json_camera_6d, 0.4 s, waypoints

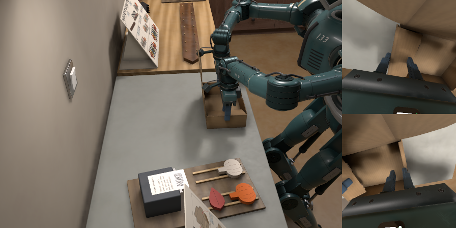R 207 -135 1521, 6 78 62, 0 -62 78, 20. L 212 -4 1382, 3 78 62, -1 -62 78, 45. Base. Camera 927, -5 -78 -62
{"right": {"position": [0.207, -0.135, 1.521], "rotation": [-0.998, 0.045, 0.033, -0.003, -0.624, 0.781], "gripper": 0.020}, "left": {"position": [0.212, -0.004, 1.382], "rotation": [-0.999, 0.035, 0.010, -0.014, -0.624, 0.781], "gripper": 0.045}, "base": [0.000, 0.000, 0.000]}

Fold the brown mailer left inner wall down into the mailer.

{"right": {"position": [0.207, -0.131, 1.525], "rotation": [-0.998, 0.050, 0.034, -0.004, -0.619, 0.785], "gripper": 0.020}, "left": {"position": [0.212, 0.012, 1.389], "rotation": [-0.999, 0.029, 0.015, -0.007, -0.625, 0.781], "gripper": 0.032}, "base": [0.000, 0.000, 0.000]}
